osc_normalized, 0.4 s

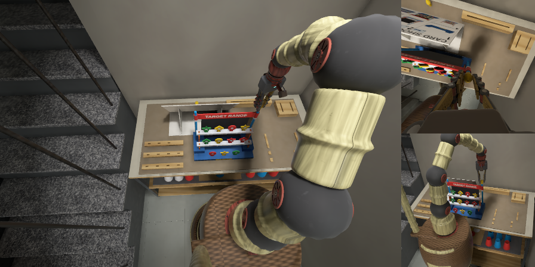R 535 -184 345, 0 0 -100, 20 -98 0, 23. Base. Camera 42 180 1036, 48 -7 -88, -14 -99 0

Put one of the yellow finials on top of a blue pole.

[0.003, 0.002, -0.064, 0.000, 0.000, 0.000, 0.70, 0.000, 0.000, 0.000]
